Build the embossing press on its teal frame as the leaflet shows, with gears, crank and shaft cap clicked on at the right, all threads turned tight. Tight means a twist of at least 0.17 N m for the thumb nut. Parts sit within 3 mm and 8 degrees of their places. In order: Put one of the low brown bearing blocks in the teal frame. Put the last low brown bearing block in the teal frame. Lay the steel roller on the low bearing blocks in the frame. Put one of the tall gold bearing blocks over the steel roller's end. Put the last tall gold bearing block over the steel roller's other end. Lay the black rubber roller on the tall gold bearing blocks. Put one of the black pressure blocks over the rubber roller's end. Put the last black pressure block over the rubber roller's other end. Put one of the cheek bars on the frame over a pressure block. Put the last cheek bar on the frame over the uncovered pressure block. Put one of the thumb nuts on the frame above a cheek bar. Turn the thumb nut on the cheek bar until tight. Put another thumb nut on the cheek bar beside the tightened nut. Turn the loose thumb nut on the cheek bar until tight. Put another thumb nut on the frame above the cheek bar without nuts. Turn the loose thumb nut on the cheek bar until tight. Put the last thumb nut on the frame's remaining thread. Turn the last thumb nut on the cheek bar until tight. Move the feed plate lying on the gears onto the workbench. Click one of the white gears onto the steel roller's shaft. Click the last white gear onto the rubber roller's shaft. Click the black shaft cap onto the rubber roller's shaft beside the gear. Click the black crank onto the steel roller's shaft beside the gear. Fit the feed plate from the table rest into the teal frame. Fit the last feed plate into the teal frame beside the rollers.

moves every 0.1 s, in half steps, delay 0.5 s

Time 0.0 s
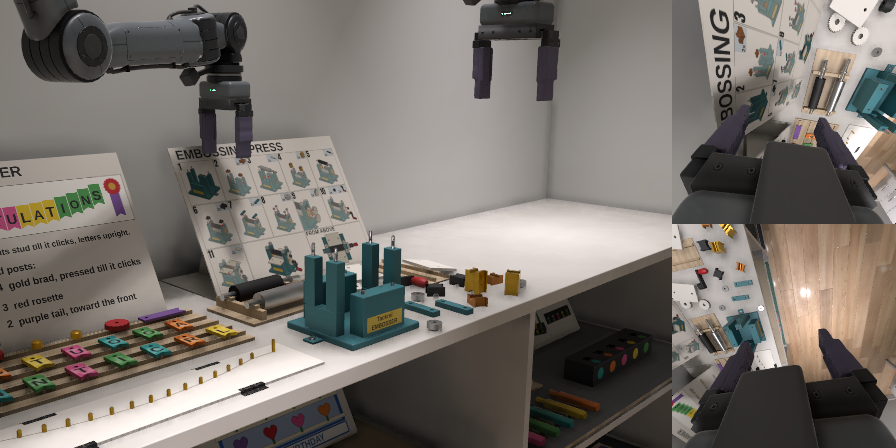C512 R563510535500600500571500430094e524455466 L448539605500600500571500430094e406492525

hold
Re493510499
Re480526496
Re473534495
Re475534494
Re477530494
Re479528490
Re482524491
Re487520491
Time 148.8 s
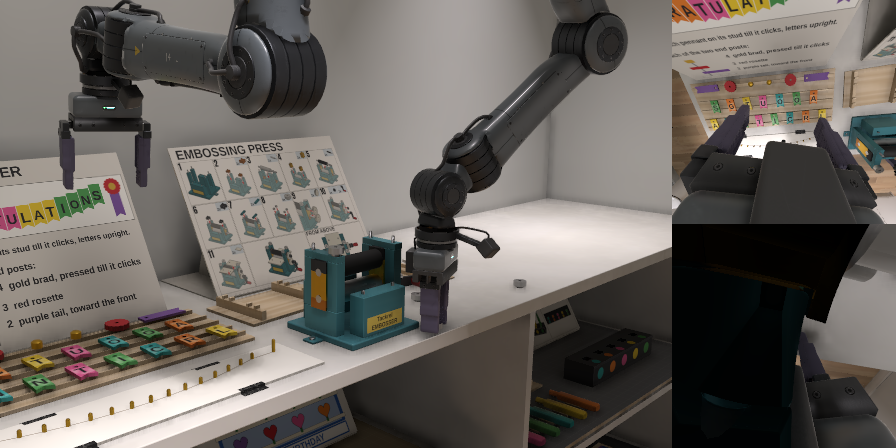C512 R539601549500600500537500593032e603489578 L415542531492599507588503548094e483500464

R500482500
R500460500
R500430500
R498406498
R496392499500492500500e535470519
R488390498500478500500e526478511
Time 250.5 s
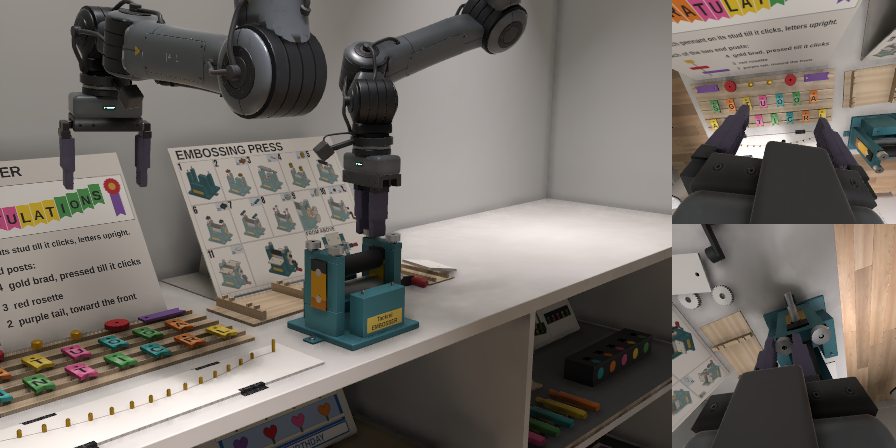C512 R514567565500600500557500418024e570478612 L415542531492599507588503548094e483500464

R500500500500610500500
R500500500500608500500
R500500500500608500500
R500500500500610500500
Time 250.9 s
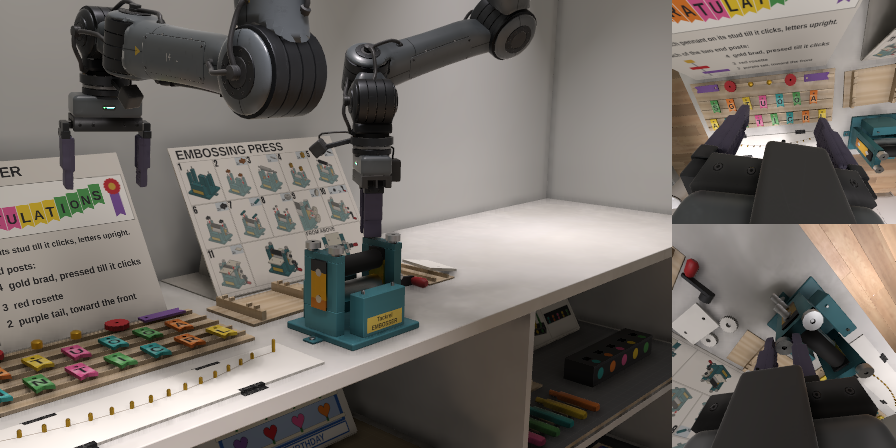C512 R514567565500600500494500400024e574481608 L415542531493599507588503548094e483500464

R500500500500610498500
R500500500500610498500e520522449
R500502500500610500500
R500500500500610500500
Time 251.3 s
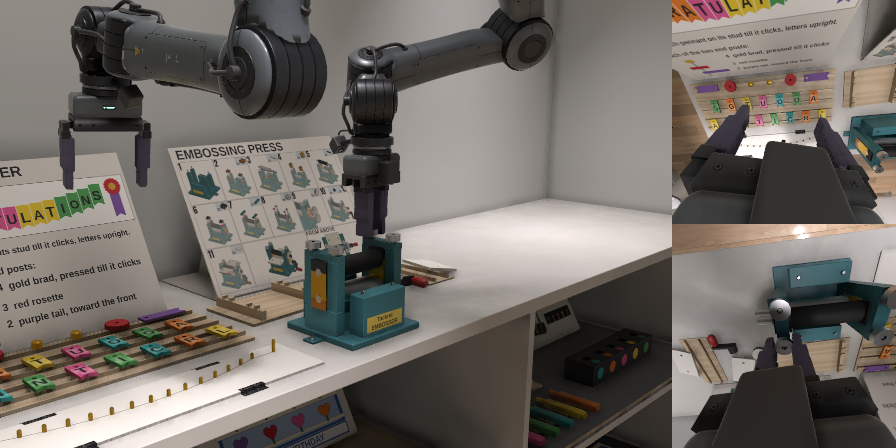C512 R514567565500600500421500438024e580486600 L415542531493599507588503548094e483500464

R500500500500608500500
R500500500500608500500
R498500500500610500500e520520416
R498500500500608500500e530518386
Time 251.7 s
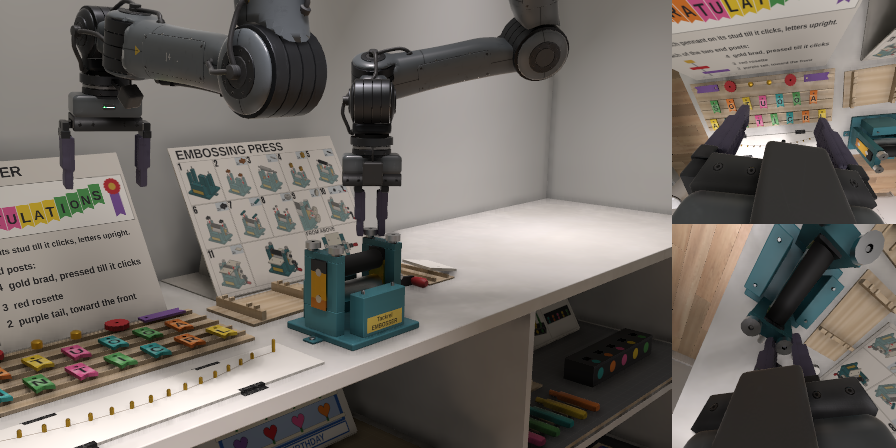C512 R514567565500600500400500508024e583489593 L415542531493599507588503548094e483500464

R500500500500608500500
R500500500500608500500
R500500500500610500500
R500502500500610500500
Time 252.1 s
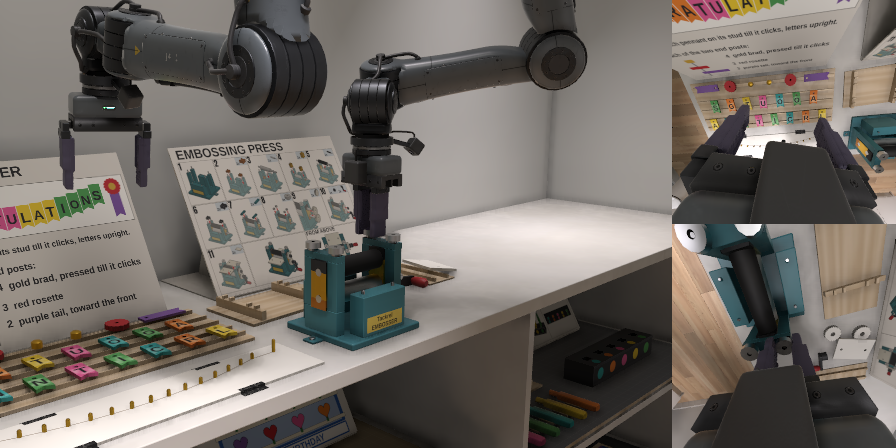C512 R514567565500600500449500586024e589495574 L415542531493599507588503548094e483500464

R500502500500598500500
R500502500500580500500
R500502500500554500510
R500500500500524500507
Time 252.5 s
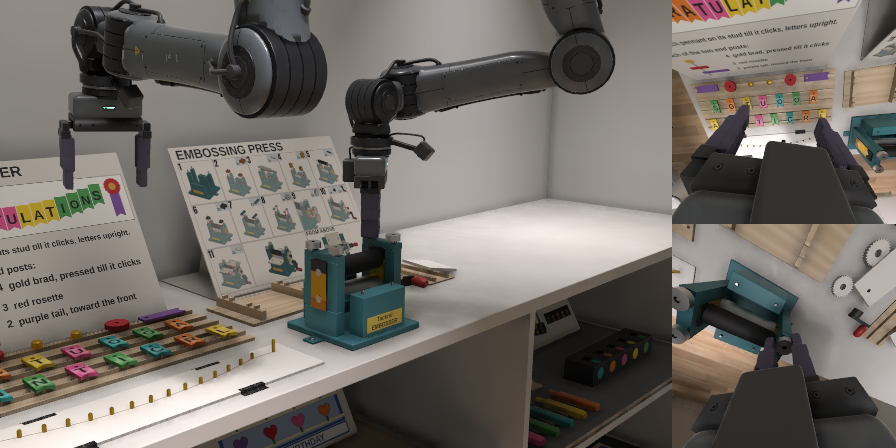C512 R514567565500600500531500595024e595495558 L415542531493599507588503548094e483500464

hold
hold
hold
hold
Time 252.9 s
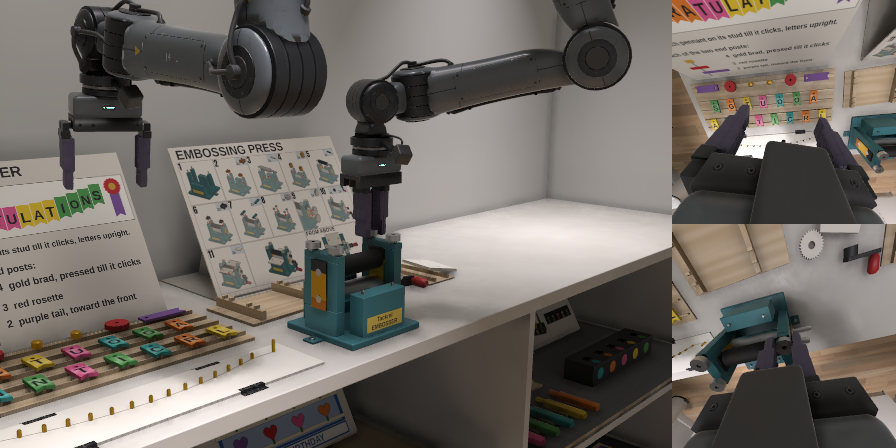C512 R514567565500600500578500563024e598494553 L415542531493599507588503548094e483500464

R498500500500484500500
R498500500500458500500
R500500500500430500500
R500500500500406500500
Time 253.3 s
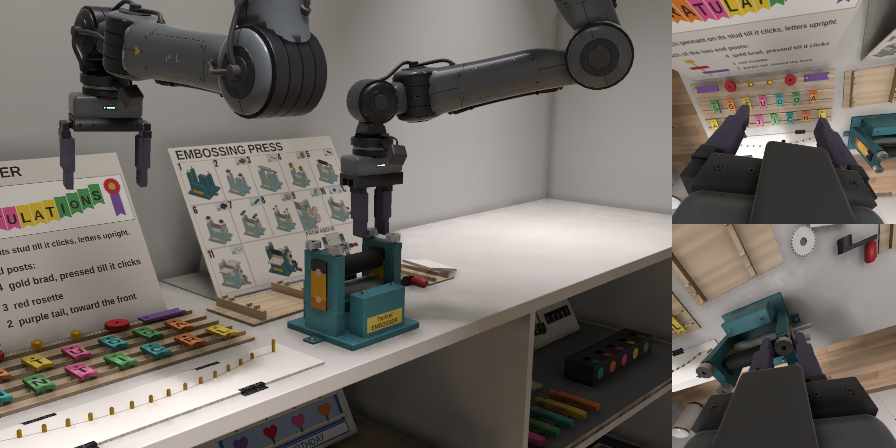C512 R514567565500600500582500558031e599494553 L415542531492599507588503548094e483500464

R500500500498394500500
R498500500498392500500
R498502498500394500500e474506548
R502502500500394500500
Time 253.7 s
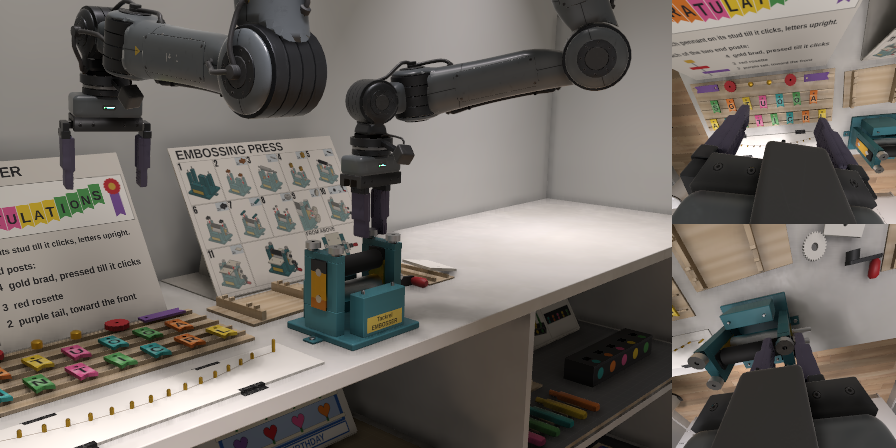C512 R514567565500600501560500580031e597494555 L415542531492599507588503548094e483500464

R500500502500392500500
R500500500500392498500
R500500500500392498500
R500502500498392500500e479484565
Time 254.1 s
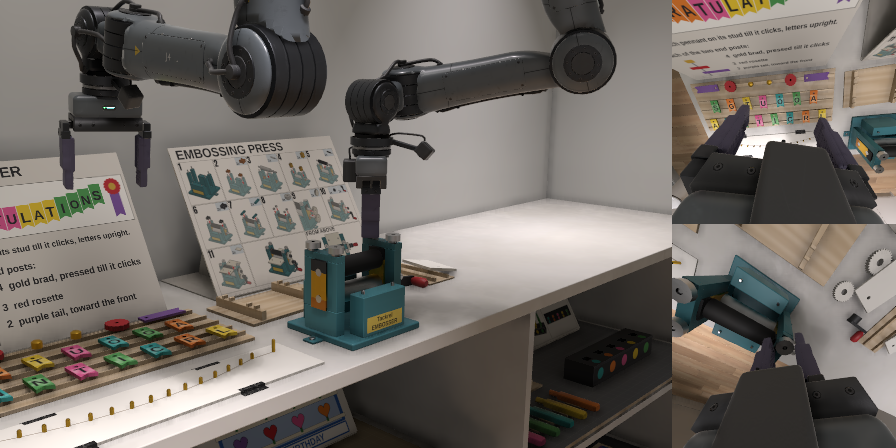C512 R513567565500600500482500598031e593495563 L415542531492599507588503548094e483500464

R502502500498392500500
R500500500500392500500
R498498500500392500500
R500500500500392500500
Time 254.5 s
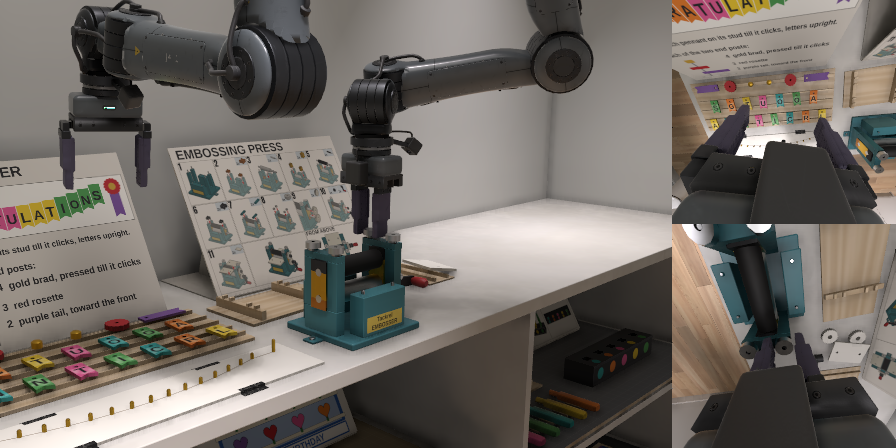C512 R513567565500600501414499551031e588494579 L415542531492599507588503548094e483500464

R502500500500394500500
R500500500498392500500e479482537
R498500500498392500500
R500500500500392500500
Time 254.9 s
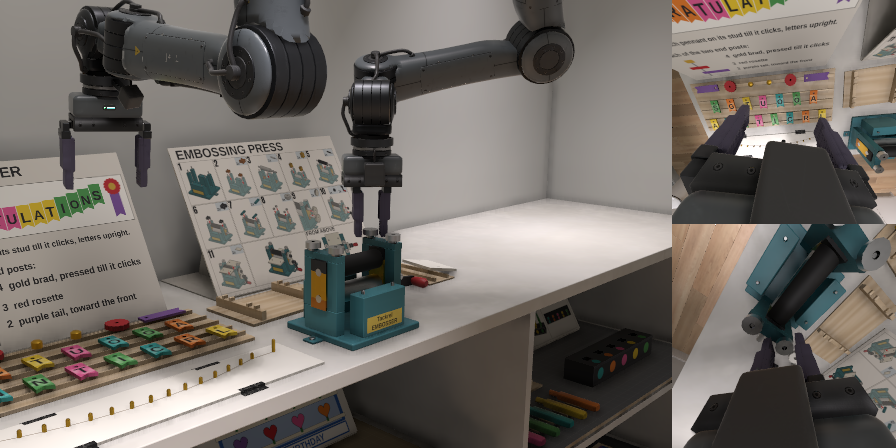C512 R513567565500600500405500470031e583490592 L415542531492599507588503548094e483500464

R500500500500392500500
R500500500500392500500
R500500500500402500500
R500500500500420500500
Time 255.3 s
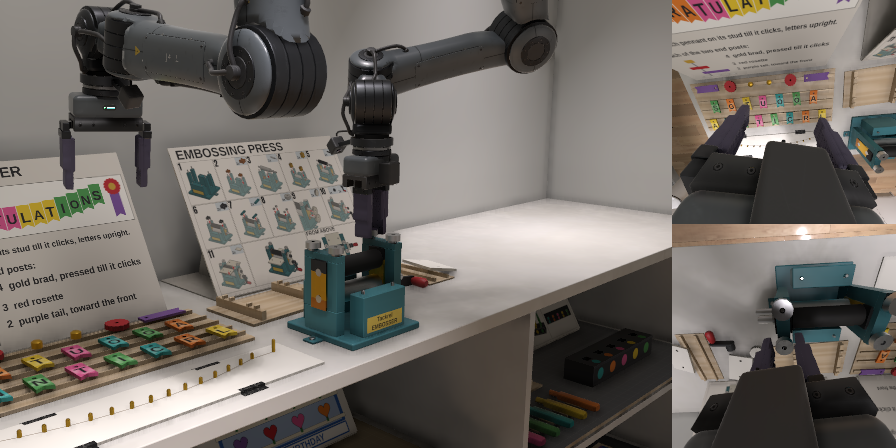C512 R513567565500600500458500409031e579485602 L415542531492599507588503548094e483500464

R500500500498446500500
R500498500498476500500
hold
hold
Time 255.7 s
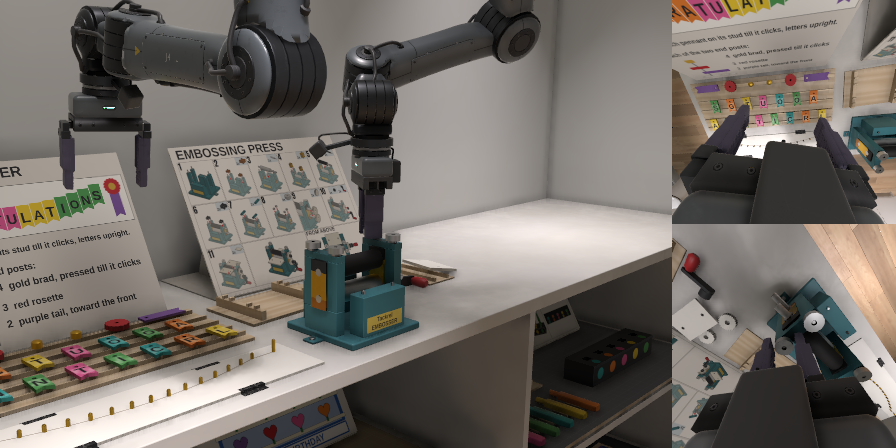C512 R514567565500600501537501407031e573481609 L415542531492599507588503548094e483500464

hold
R500500500500500500487
hold
hold
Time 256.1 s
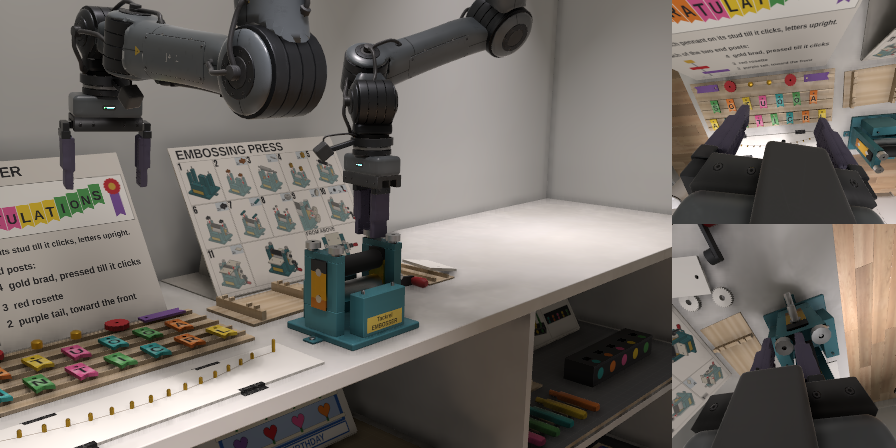C512 R514567565500600500559500419031e571479611 L415542531492599507588503548094e483500464

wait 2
R500500500
R500500500500516500500
R500500500500542500493
R500500500500570500504e519518477
R500500500500594500500
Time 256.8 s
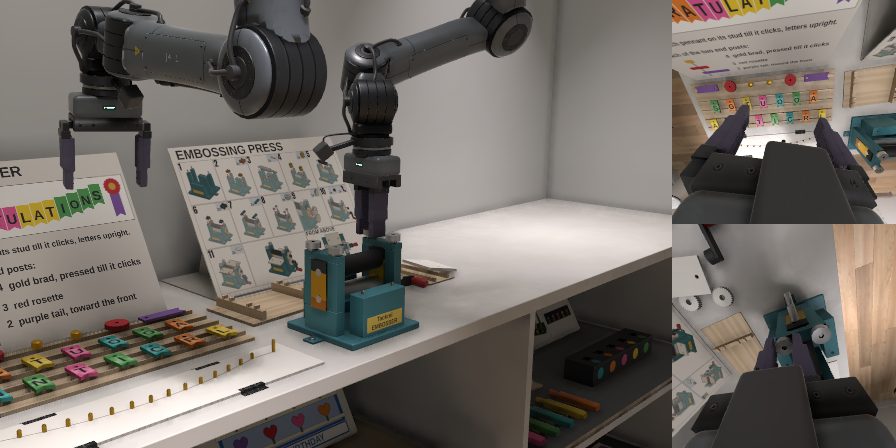C512 R514567565500600500559500419024e571479611 L415542531492599507588503548094e483500464

R500500500500606500500
R500500500500608500500
R500500500500608500500
R500500500500610500500e524522458
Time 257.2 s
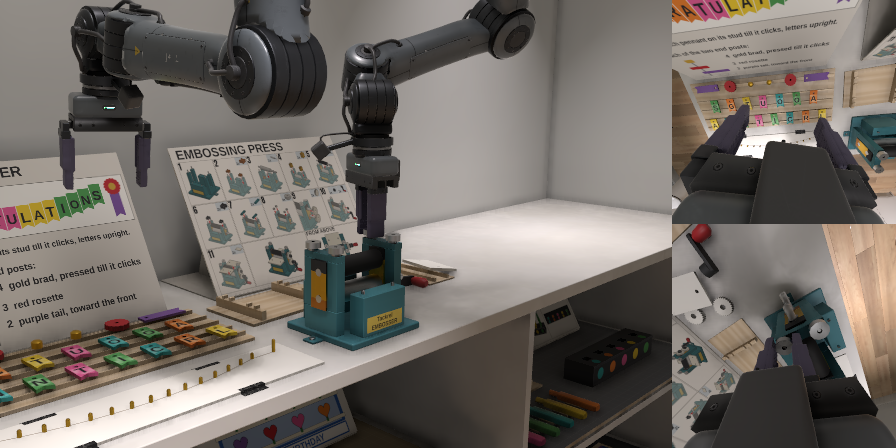C512 R514567565500600500539500408024e572480610 L415542531492599507588503548094e483500464

R500500500500610500500
R500500500500610500500
R500500500500608500500
R500500500500608500500
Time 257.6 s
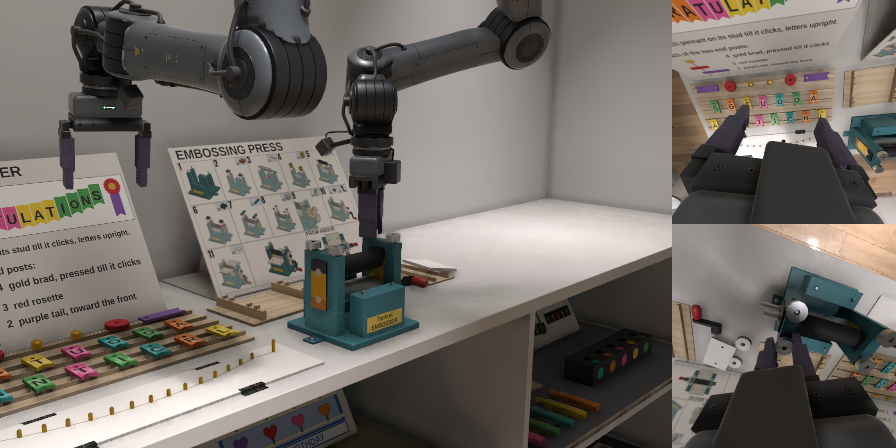C512 R514567565500600500451500413024e579485601 L415542531493599507588503548094e483501464

R500500500500610500500e520520437
R500500500500610500500
R500500500500610500500
R498500500500608500500e521516412
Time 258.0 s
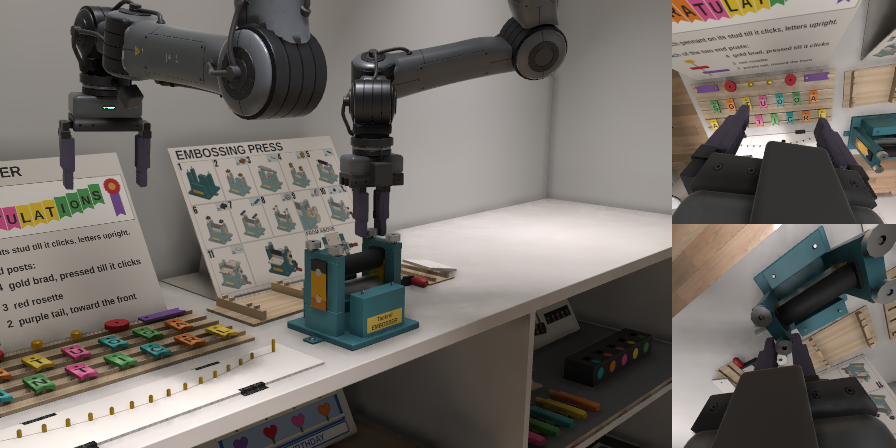C512 R514567565500600500402500479024e584490592 L415542531493599507588503548094e483501464

R498500500500608500500e527512401
R500500500500608500500
R500500500500610500500
R500500500500610500500
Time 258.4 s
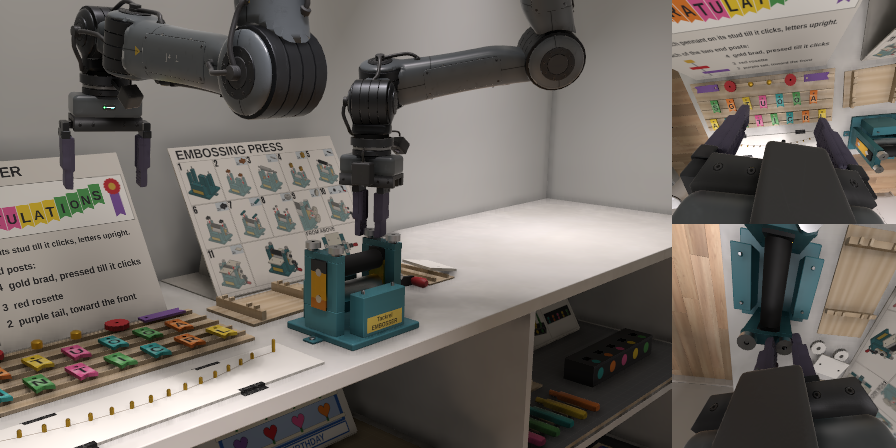C512 R514567565500600500420500560024e589494577 L415542531493599507588503548094e483500464

R500500500500608500500
R500500500500608500500
R500500500500598500500
R500500500500580500500
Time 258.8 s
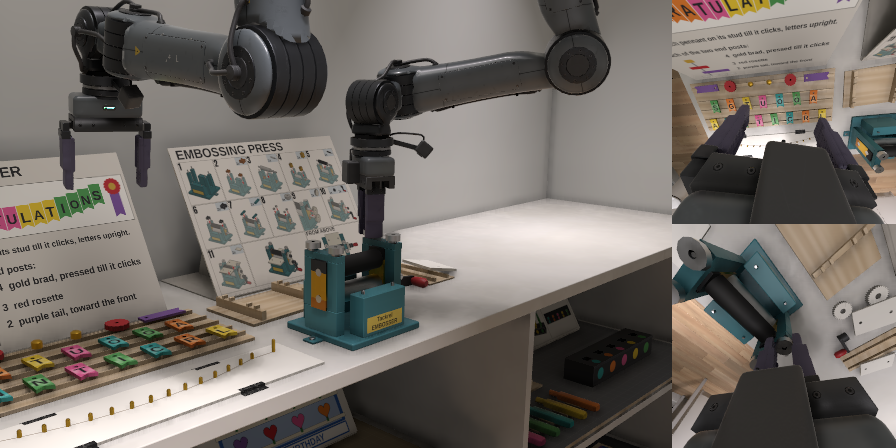C512 R514567565500600500492500600024e594495559 L415542531493599507588503548094e483500464

R500500500500554500510
R500500500500524500507
hold
hold
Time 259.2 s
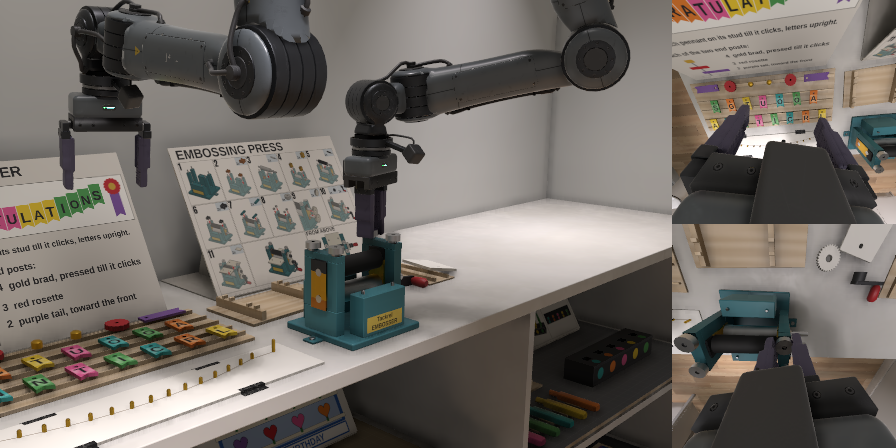C512 R514567565500600500567500574024e598494553 L415542531493599507588503548094e483500464

hold
hold
R498500500500484502500
R498500500500458500500
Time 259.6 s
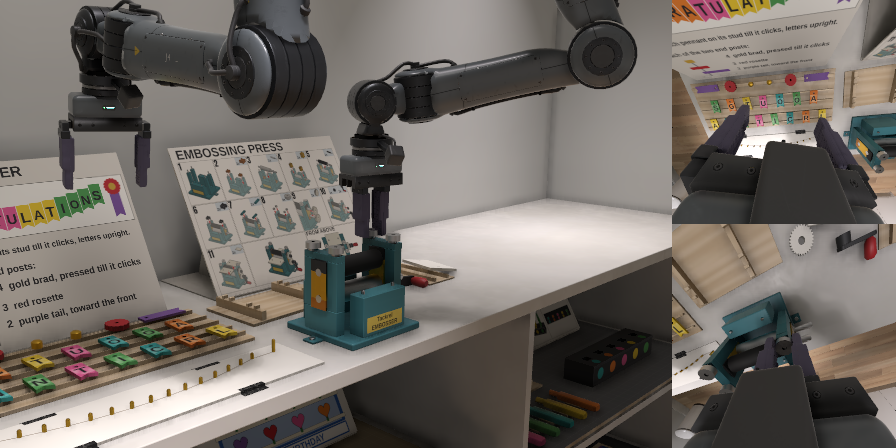C512 R514567565501600500584499555031e599494551 L415542531492599507588503548094e483500464

R500500500500432500500
R500500500500410500500
R500500500500398500500e481508527
R498500500500394500500
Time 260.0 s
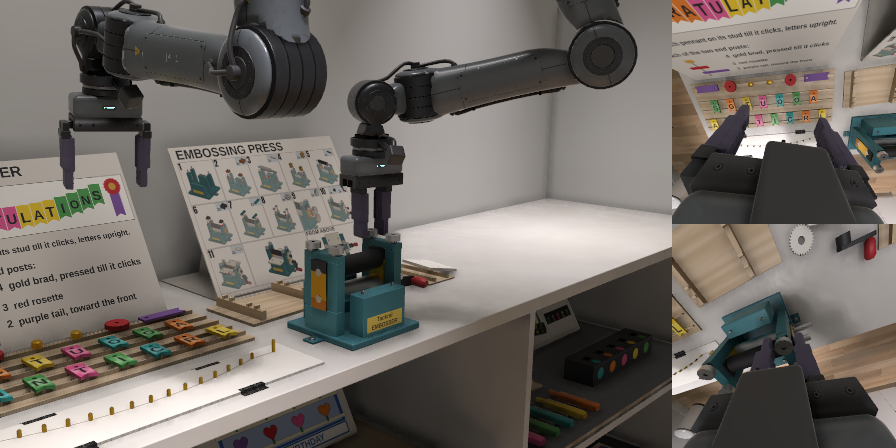C512 R514567565500600500580500559031e599494551 L415542531492599507588503548094e483500464

R498500500500394500500
R500502500498394498500
R500502502498396498500
R498500498498396500500e477496569
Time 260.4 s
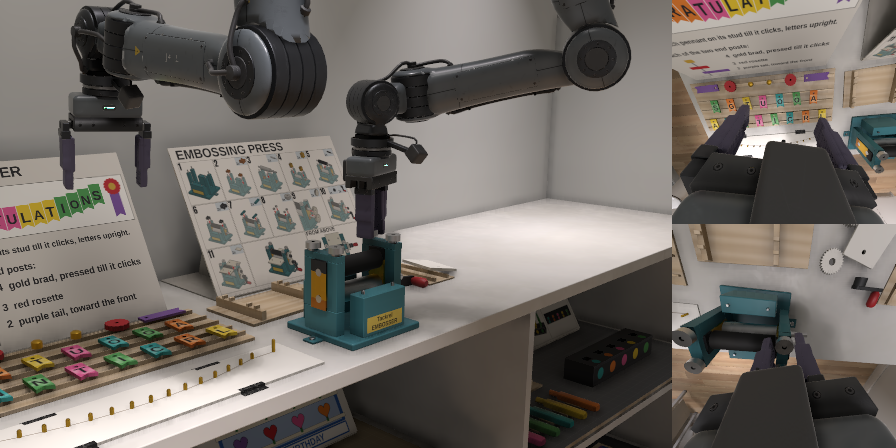C512 R514567565500600500528500596031e597495556 L415542531492599507588503548094e483500464

R502500500500396500500
R502500502500396500500
R500502500498394500500
R500500500500394500500
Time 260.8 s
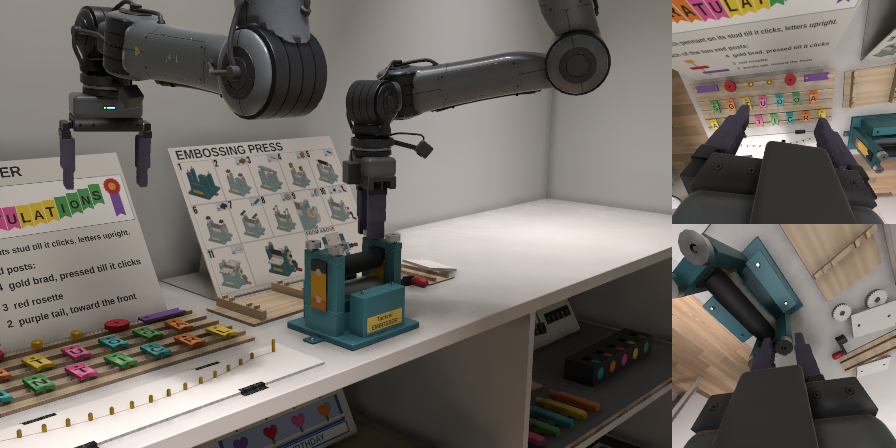C512 R513567565500600500457500590031e593496562 L415542531492599507588503548094e483500464

R500500500500396500500e478484553
R500500498498396500500
R500500498498394500500
R500500502500394500500
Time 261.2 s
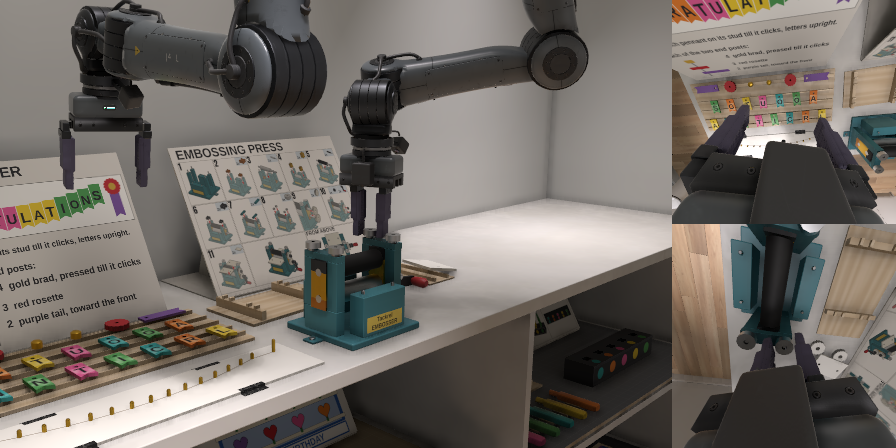C512 R514567565500600500405500531031e589493579 L415542531492599507588503548094e483500464

R500500500500394500500
R500500500500394500500
R500500500500404500500
R500500500500422500500e486488520
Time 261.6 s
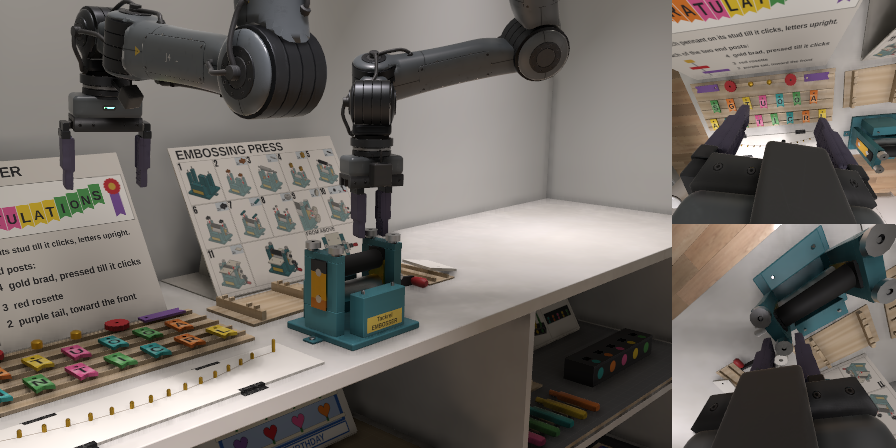C512 R514567565500600500418500443031e582488595 L415542531492599507588503548094e483500464

R500500500498448500500
R500500500498478500500
R500498502500496500500
hold
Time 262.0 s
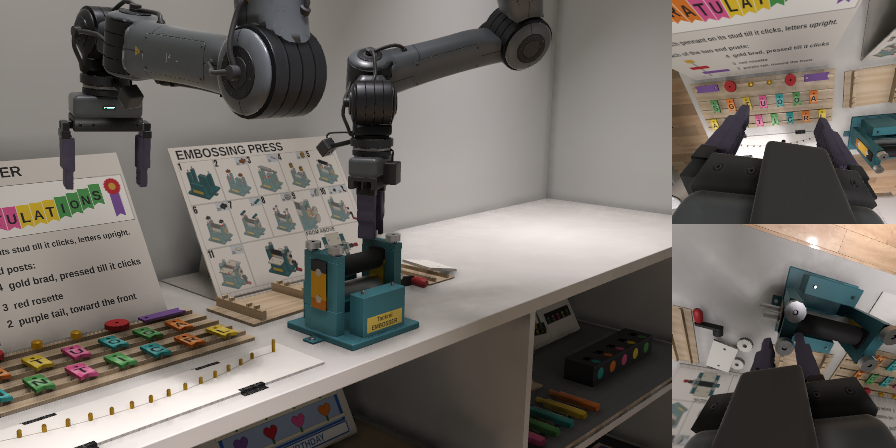C512 R514568565500600501483500401031e577484604 L415542531492599507588503548094e483500464

R498500500
R498500500500500500469
hold
hold
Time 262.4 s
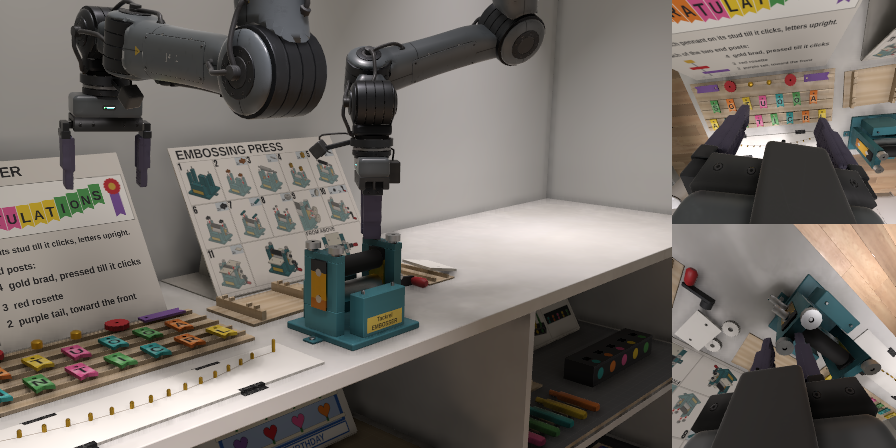C512 R514567565500600500507500400031e576483606 L415542531492599507588503548094e483500464

hold
hold
hold
R500500500500516500500
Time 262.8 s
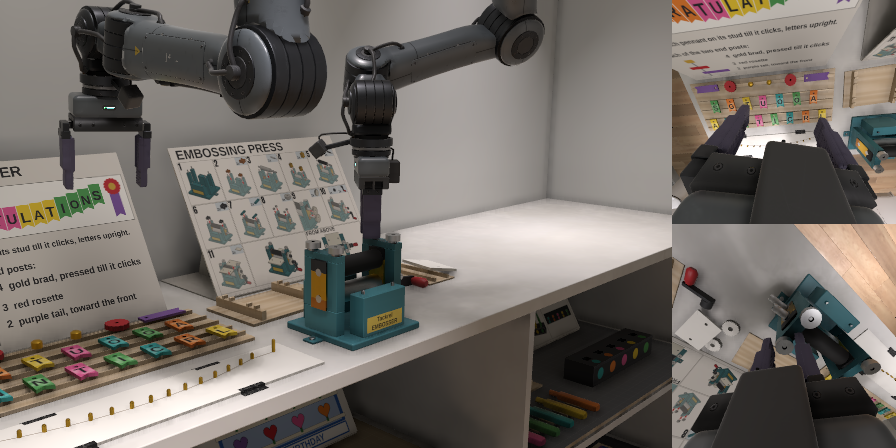C512 R513567565500600500507500400026e576483606 L415542531492599507588503548094e483500464

R500500500500540500500
R500500500500564500500
R500500500500588500500
R500500500500600500500
R500500500500602500500e524520458
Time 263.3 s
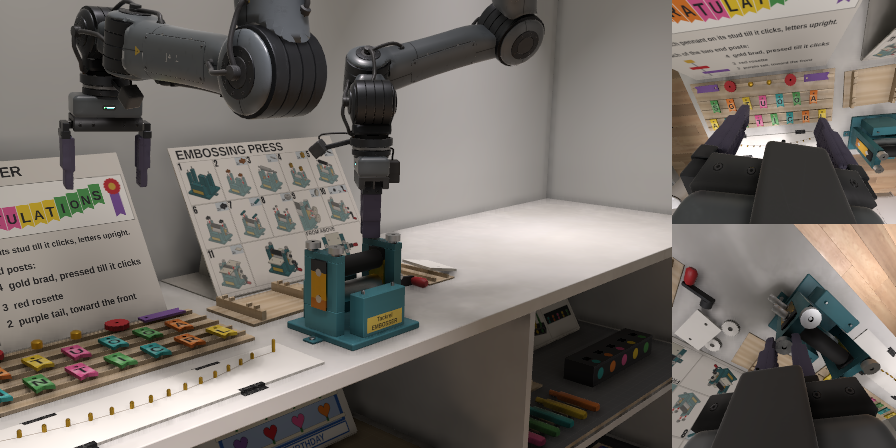C512 R513567565500600500502500400023e576483605 L415542531492599507588503548094e483500464

R500500500500602500500
R500500500500602500500
R500500500500602500500
R500500500500602500500
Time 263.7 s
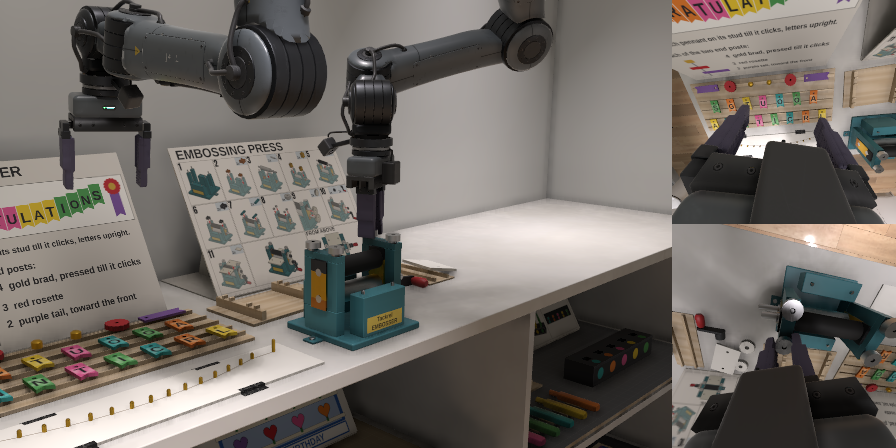C512 R513567565500600500443500418023e580486600 L415542531493599507588503548094e483500464

R500500500500602500500e520520439
R500500500500602500500
R498500500500602500500
R498500500500602500500
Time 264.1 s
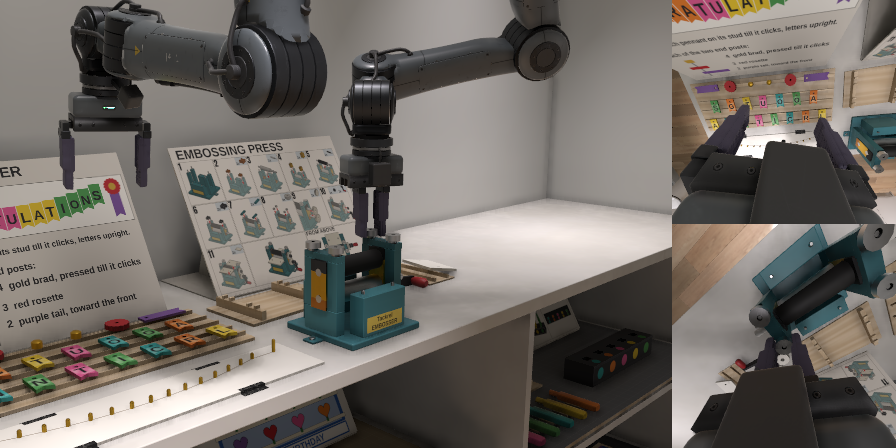C512 R514567565500600500401500483023e585490590 L415542531493599507588503548094e483500464

R498500500500592500500
R498500500500576500500
R498500500500562500500
R500500500500556500500
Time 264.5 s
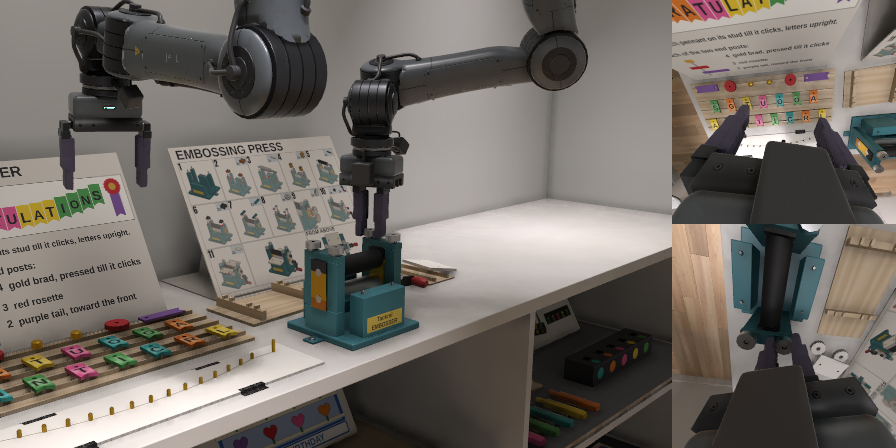C512 R514567565500600500419500558023e589494576 L415542531493599507588503548094e483500464

R500500500500554500500
R500500500500552500500
R500500500500552500500
R500500500500554500500
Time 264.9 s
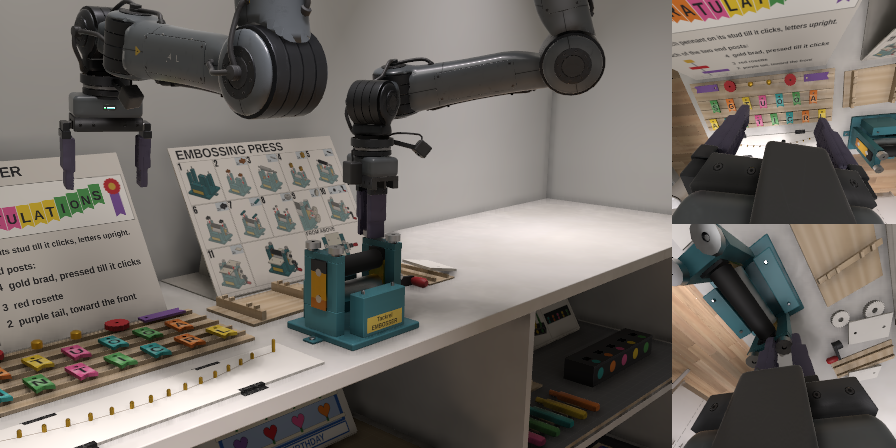C512 R514567565500600500467500594023e593496564 L415542531493599507588503548094e483500464

R500500500500554500500
R500500500500554500500
R500500500500548500500
R500500500500492500500
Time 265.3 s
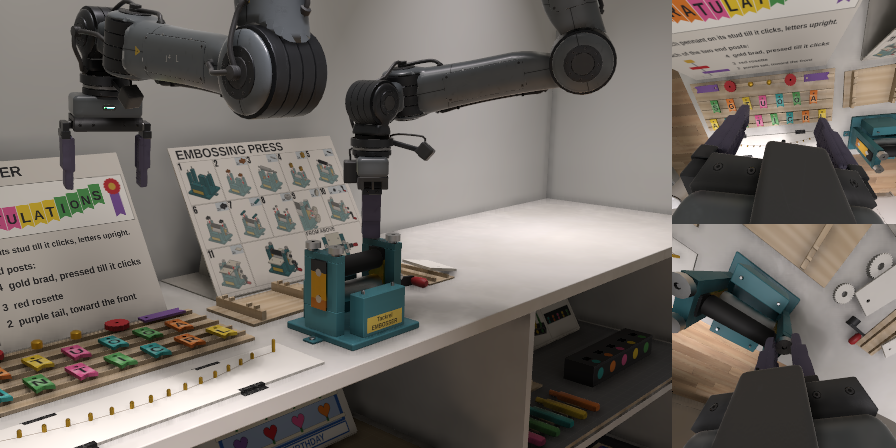C512 R514567565500600500508500600023e595495558 L415542531493599507588503548094e483500464

hold
hold
hold
hold
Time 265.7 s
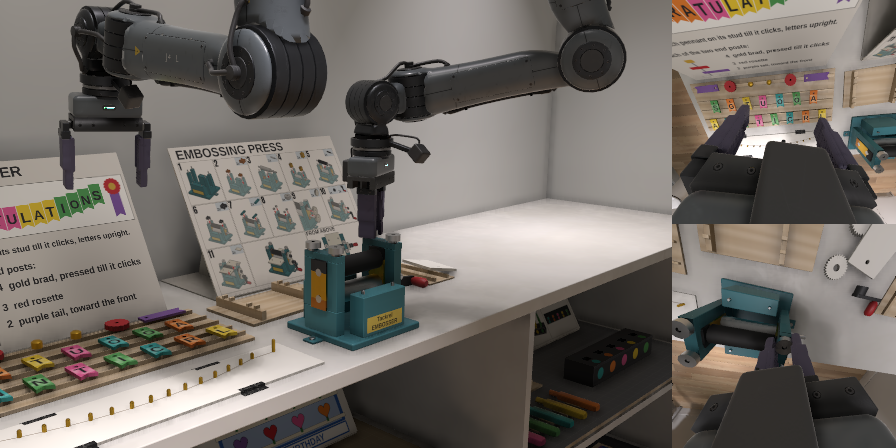C512 R514567565500600500545500589023e597494555 L415542531493599507588503548094e483500464

R500500500500508500500
R500500500500518500500
R500500500500524500500
R500500500500524500500
R500500500500518500500
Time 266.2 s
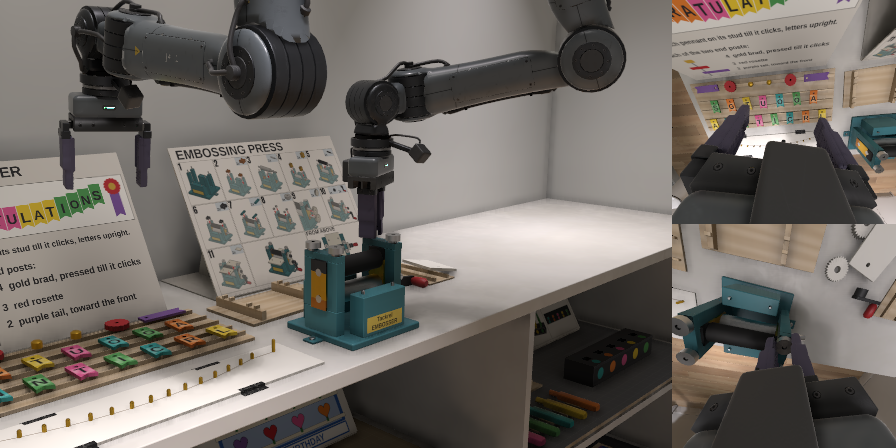C512 R514567565500600500535500594022e597495555 L415542531492599507588503548094e483500464

R500500500500514500500
R500500500500512500500
R500500500500512500500
R500500500500512500500
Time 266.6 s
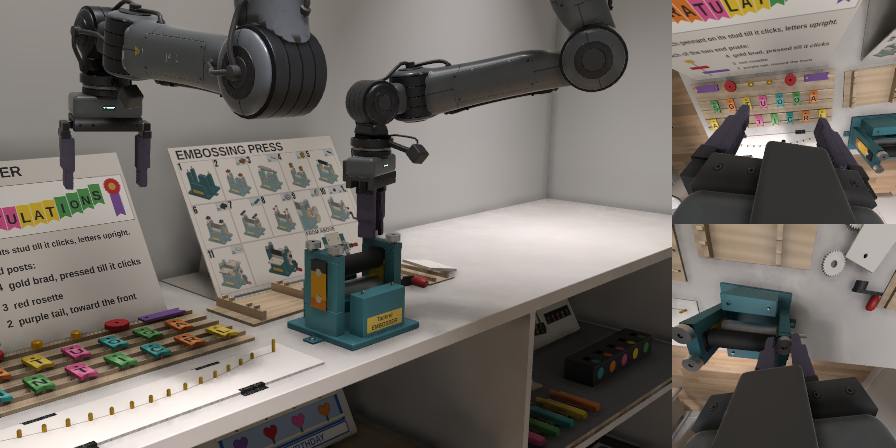C512 R514567565500600500545500589023e597494555 L415542531492599507588503548094e483500464

R500500500500510500500
R500500500500510500500
R500500500500510500500
R500500500500510500500
